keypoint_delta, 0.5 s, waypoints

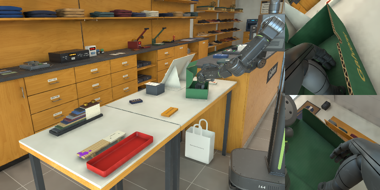R 489 397 1801, -76 64 11, -63 -77 10, 52, tips 13 7 104, 18 72 105, 3 72 105, -11 72 102, -23 74 92. L 452 558 1748, 0 100 1, -6 1 -100, 44, tips 11 -10 104, 18 -66 105, 4 -67 105, -11 -68 102, -23 -70 92. Base. Camera 1372, -1 31 95, 100 3 0

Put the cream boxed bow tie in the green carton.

R503493532549537480493514466t500483499i500514500m500517500r500514500l499514494 L500491496502501508500499499t501498501i500499500r500499500 B500500500
